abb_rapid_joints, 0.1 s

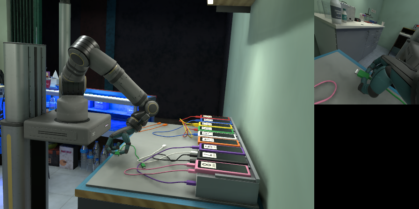R joints 62 54 54 115 106 -93 33, 332 -212 893, 11 -49 -86, -98 -21 -1, 6, tips 15 25 90, 15 51 91, 5 37 57. Torso joints 587. Base. Camera 618 -1150 1250, -16 97 -17, 98 17 6
MoveAbsJ [61.7,53.8,54.5,114.9,106.0,-92.6,32.9], vmax, fine, tool0;
g_MoveTo 5.7;
Set_thumb [14.7,25.5,90.2];
Set_index [15.1,50.6,91.0];
Set_middle [5.4,36.9,56.8];
Set_torso [587.3];
Set_base [0.0,0.0,0.0];

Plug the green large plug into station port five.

MoveAbsJ [58.3,49.7,60.7,117.6,105.5,-95.4,27.5], vmax, fine, tool0;
g_MoveTo 0.0;
Set_thumb [14.8,27.9,89.6];
Set_index [15.3,47.7,89.8];
Set_middle [5.4,36.9,55.3];
Set_torso [586.1];
Set_base [0.2,0.1,0.0];
